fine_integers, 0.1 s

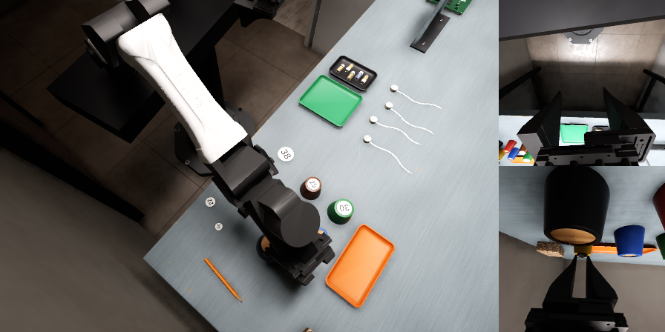R 657 -481 53, 74 -23 -63, 30 96 0, 18. L 265 -10 107, 3 -2 -100, 2 100 -2, 75. Camera 605 -557 611, -23 33 -92, 86 52 -3
65734,-48149,5258,3366,22295,-1627,1782,26455,-979,10734,236,31075,-311,7500

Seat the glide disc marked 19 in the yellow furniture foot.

65729,-48148,5253,3354,22237,-1635,1405,26453,-981,10736,238,31075,-312,7500
